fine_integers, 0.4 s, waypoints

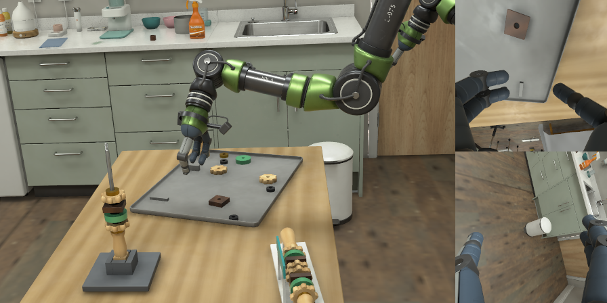R 496 -230 240, 83 -12 -54, 38 -58 72, 126, tips 0 -75 146, 12 74 147, -12 74 147. L 458 561 107, 12 10 -99, -51 86 2, 53, tips 0 36 133, 12 -35 134, -12 -34 133. Base. Camera -695 1393 675, 72 -59 -35, -65 -76 -6
49601,-23038,24039,21403,10168,10827,12610,0,-7488,14558,1151,7370,14671,-1152,7370,14671,45767,56103,10712,-7842,28939,926,5257,0,3555,13271,1152,-3453,13392,-1151,-3372,13348,0,0,0

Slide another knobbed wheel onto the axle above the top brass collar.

49598,-23035,24040,21413,10169,10840,12610,0,-7483,14560,1152,7361,14675,-1151,7361,14675,54424,43634,5906,-6356,30625,28,5291,0,3602,13272,1152,-3490,13362,-1151,-3402,13355,4,-7,-5
